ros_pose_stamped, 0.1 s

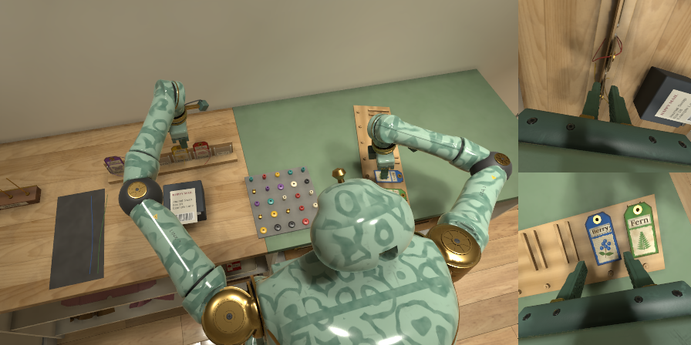R 447 -339 69, -11 -29 -95, -95 32 1, 59. L 663 278 131, 1 0 -100, -100 4 -1, 15. Base. Camera 28 221 964, 48 -15 -86, -26 -97 2
right_pose: {position: {x: 0.4471, y: -0.3385, z: 0.0688}, orientation: {x: 0.577, y: -0.802, z: 0.089, w: 0.130}}
right_gripper: {position: 0.0587}
left_pose: {position: {x: 0.6631, y: 0.2784, z: 0.1312}, orientation: {x: -0.694, y: 0.720, z: -0.003, w: 0.002}}
left_gripper: {position: 0.0151}
base: {forward: 0.0000, left: 0.0000, turn_left: 0.000}

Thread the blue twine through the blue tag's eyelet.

right_pose: {position: {x: 0.4471, y: -0.3384, z: 0.0687}, orientation: {x: 0.577, y: -0.802, z: 0.089, w: 0.130}}
left_pose: {position: {x: 0.6508, y: 0.3007, z: 0.1425}, orientation: {x: -0.730, y: 0.683, z: 0.001, w: 0.001}}
left_gripper: {position: 0.0201}
